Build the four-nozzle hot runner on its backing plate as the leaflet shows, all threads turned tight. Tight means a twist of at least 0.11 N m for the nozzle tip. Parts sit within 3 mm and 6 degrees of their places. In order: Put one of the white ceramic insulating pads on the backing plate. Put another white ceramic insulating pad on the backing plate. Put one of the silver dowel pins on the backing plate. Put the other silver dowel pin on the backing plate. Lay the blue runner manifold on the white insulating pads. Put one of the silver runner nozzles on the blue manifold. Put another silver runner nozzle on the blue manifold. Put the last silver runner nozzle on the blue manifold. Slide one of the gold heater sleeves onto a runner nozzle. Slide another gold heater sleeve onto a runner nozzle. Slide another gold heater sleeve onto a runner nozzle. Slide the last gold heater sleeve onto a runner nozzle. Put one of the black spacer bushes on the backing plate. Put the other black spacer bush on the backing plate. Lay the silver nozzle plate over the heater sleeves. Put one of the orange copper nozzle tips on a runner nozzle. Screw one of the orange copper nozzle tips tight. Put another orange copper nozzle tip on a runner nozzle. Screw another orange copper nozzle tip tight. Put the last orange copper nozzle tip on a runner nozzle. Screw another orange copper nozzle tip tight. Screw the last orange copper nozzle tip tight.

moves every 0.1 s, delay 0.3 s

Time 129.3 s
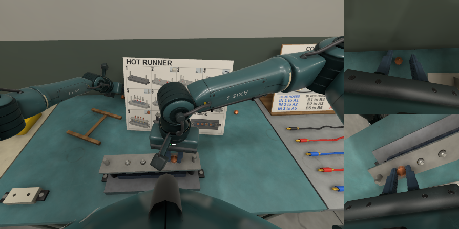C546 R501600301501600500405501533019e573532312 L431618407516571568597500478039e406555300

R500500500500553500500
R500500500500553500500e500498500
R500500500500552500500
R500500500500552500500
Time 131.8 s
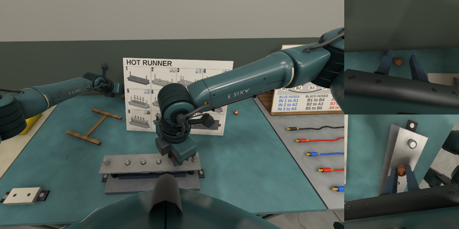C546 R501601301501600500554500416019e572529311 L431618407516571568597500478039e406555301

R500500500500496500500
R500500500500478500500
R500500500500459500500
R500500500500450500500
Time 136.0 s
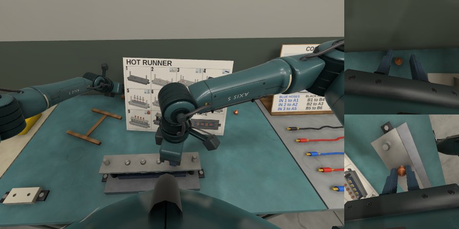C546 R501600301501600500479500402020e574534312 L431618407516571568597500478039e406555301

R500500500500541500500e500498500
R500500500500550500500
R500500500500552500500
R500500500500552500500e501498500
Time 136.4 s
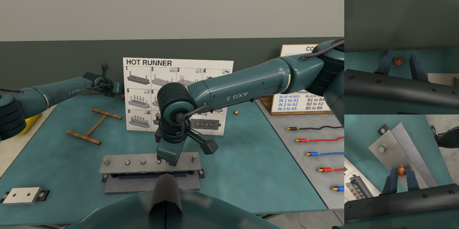C546 R501600301501600500457500410020e573534312 L431618407516571568597500478039e406555301

R500500500500553500500
R500500500500552500500
R500500500500552500500e500498500
R501500500500552500500
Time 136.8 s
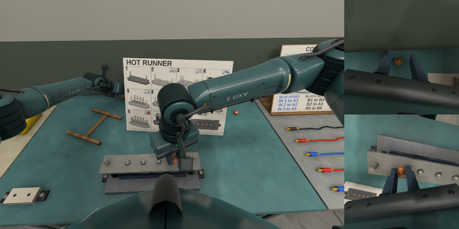C546 R501601301501600500403501475020e573533312 L431618407516571568597500478039e406555301

R501500500500552500500
R500500500500553500500e500498500
R500500500500552499500
R500501500499552499500
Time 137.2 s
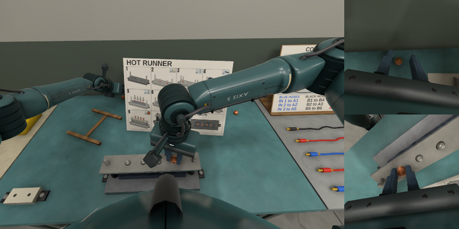C546 R501601301501600500409501542020e573533312 L431618407516571568597500478039e407555301

R501500500500553500500e499496499
R501500500500552500500
R500501500500552500500
R500501500500553500500
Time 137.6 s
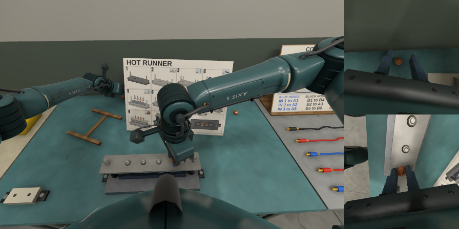C546 R501600301501600500475501597020e573531311 L431618407516571568597500478039e406555301

R500501500500552500500
R500501500500552500500e500497500
R500501500500552500500
R500501500500553500500
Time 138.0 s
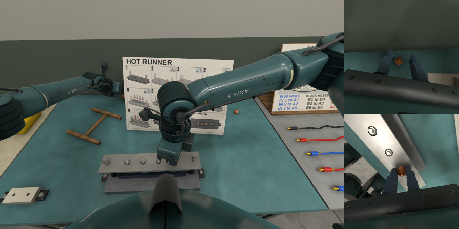C546 R501600301501600500551500586020e573531311 L431617407516571568597500478039e406554301

R500501500500553500500
R500501500500552500500e500496500
R500501500500552500500
R500501500500552500500
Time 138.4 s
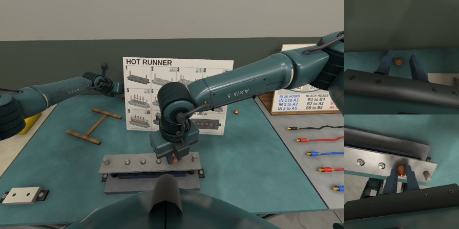C546 R501600301501600500597499525020e573530311 L431617407516571568597500478039e406555301

R500501500500552500500
R500501500500552500500e500498500
R500501500500549500500
R500501500500531500500
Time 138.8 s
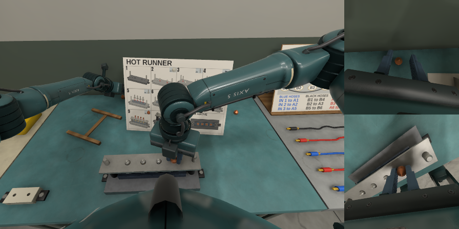C546 R501600301501600500586499450020e573529311 L431618407516571568597500478039e406555301

hold
hold
R500501500500500500500
hold
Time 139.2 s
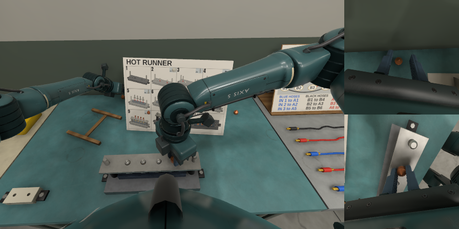C546 R501600301501600500554499416020e572529311 L431618407516571568597500478039e406555301

R500501500500500500510
hold
R500500500500499500500
hold
R500499500500496500500
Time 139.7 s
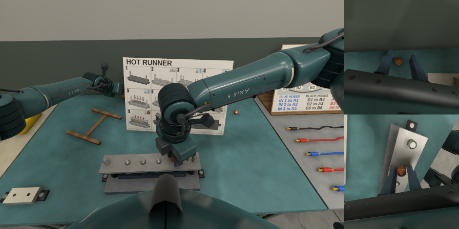C546 R501601301501600500553499415030e572529311 L431618407516571568597500478039e406555301

R500500500500478500500
R500500500500459500500
R500500500500450500500e500499500
R500500500500448500500
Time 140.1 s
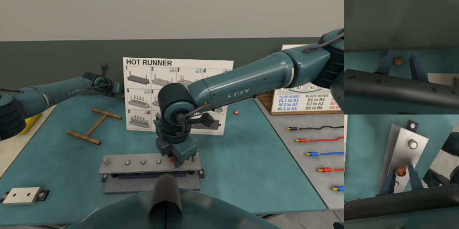C546 R501601301501600500559499420030e572529311 L431618407516571568597500478039e406555301

R500500500501447500500
R500500500500447500500
R500500500500448500500
R500500500500448500500
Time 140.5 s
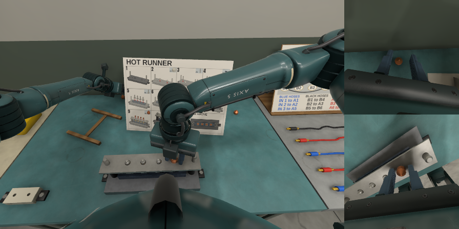C546 R501601301501600500600499491030e573530311 L431618407516571568597500478039e406555301

R500500500500448500500
R500500500500448500500
R500500500500448500500
R500500500500447500500
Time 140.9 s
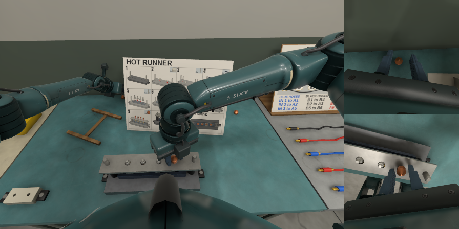C546 R501601301501600500577499564030e573531311 L431618407516571568597500478039e406555301

R500500500500447500500e501500500
R500500500500448500500
R500500500500448500500
R500500500500448500500
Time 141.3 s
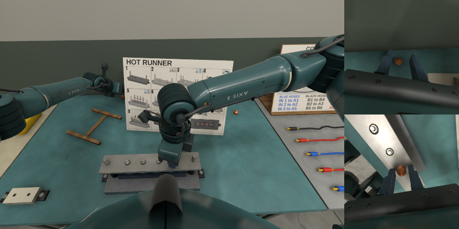C546 R501601301501600500509500600030e573532312 L431618407516571568597500478039e406555301

R500500501500448500500
R500500501500447500500
R500500500500448500500e501499500
R500500500500448500500
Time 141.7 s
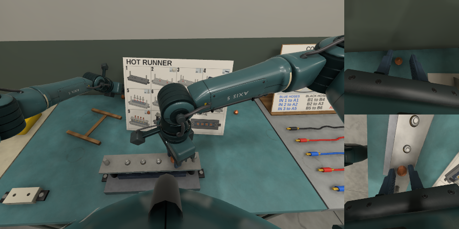C546 R501601301501600500436501577030e573532312 L431618407516571568597500478039e406555301

R500500500500448500500
R500500500500447500500
R500500500500448500500
R500500500500448500500
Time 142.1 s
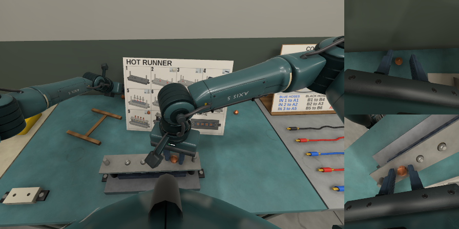C546 R501601301501600500400501510030e573533312 L431618407516571568597500478039e406555301

R500500500500448500500
R500500500500448500500
R500500500500448500500e500498500
R500500500500451500500
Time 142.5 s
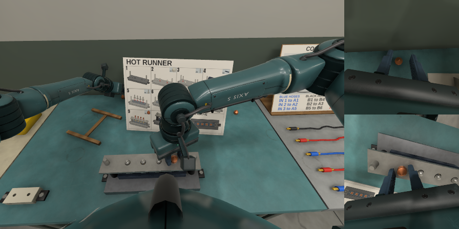C546 R501601301501600500423500436030e574534312 L431618407516571568597500478039e406555301

R500500500501469500500
R500500500501489500500
hold
R500500500500500500470
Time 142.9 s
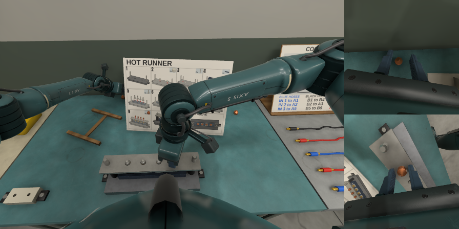C546 R501601301501600500477500403030e574534312 L431618407516571568597500478039e406555301

hold
hold
hold
R500500500500504500500
